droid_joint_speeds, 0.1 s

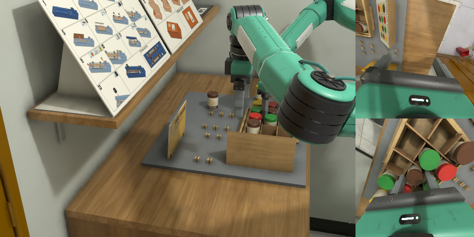R joints 104 53 -116 122 -91 73 -68, 483 -240 77, 0 0 -100, 71 71 0, 55. L joints 107 39 -89 105 -74 98 -112, 543 154 280, 0 0 -100, 0 100 0, 110. Torso joints 640. Base. Camera 425 1141 723, 25 -86 -44, -96 -27 -2

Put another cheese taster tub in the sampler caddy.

[0.16, 0.07, 0.13, 0.00, 0.21, 0.19, -0.10, 0.50, 0.00, 0.00, 0.00, 0.00, 0.00, 0.00, 0.00, 0.00, 0.000, 0.000, 0.000, 0.00]
